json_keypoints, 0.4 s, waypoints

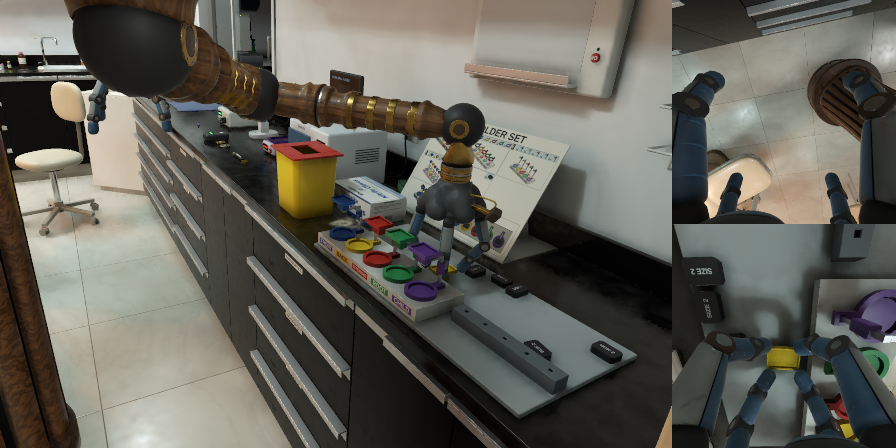R 574 -511 50, 0 0 -100, -19 98 0, 51, tips 0 -36 179, 32 0 180, 0 34 179, -31 0 179. L 508 267 263, 0 0 -100, 0 -100 0, 195, tips 0 110 179, 110 0 179, 0 -110 179, -110 0 179. Base. Camera -336 -696 506, 83 40 -39, 45 -89 4
{"right": {"points": [573.8, -511.0, 170.2, 580.4, -546.1, 50.2, 566.7, -476.3, 50.1], "thumb": [0.0, -36.3, 178.5], "index": [31.8, -0.1, 179.8], "middle": [-0.3, 34.5, 178.9], "ring": [-30.9, 0.4, 179.1]}, "left": {"points": [507.8, 266.9, 383.4, 507.6, 159.2, 263.4, 507.5, 374.6, 263.4], "thumb": [0.0, 109.8, 178.8], "index": [109.8, 0.0, 178.8], "middle": [0.0, -109.8, 178.8], "ring": [-109.8, 0.0, 178.8]}, "base": [0.0, 0.0, 0.000]}

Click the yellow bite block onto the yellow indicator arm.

{"right": {"points": [574.3, -511.2, 169.9, 580.6, -544.9, 50.0, 567.4, -478.0, 49.9], "thumb": [0.0, -34.3, 177.5], "index": [25.7, -0.1, 176.9], "middle": [-0.3, 30.2, 177.0], "ring": [-23.8, 0.5, 176.4]}, "left": {"points": [507.8, 266.7, 383.4, 507.7, 159.1, 263.3, 507.6, 374.5, 263.4]}, "base": [0.0, 0.1, 0.000]}
